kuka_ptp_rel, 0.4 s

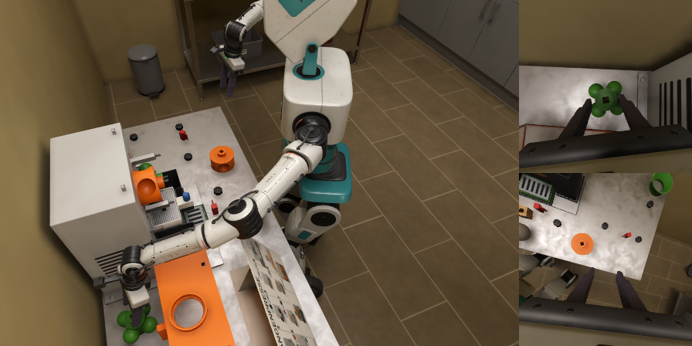R joints 111 54 -91 128 98 -93 -142, 385 -200 320, 21 -1 -98, 57 -81 13, 52. L joints 84 61 -106 46 96 -57 -155, 545 651 111, 23 18 -96, 62 -78 0, 64. Torso joints 362. Base. Camera 123 1002 1190, 7 -66 -75, -99 -10 0

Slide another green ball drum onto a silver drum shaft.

L: PTP_REL {A1 -5.32, A2 -3.48, A3 1.77, A4 -6.08, A5 2.53, A6 2.91, A7 -2.93}
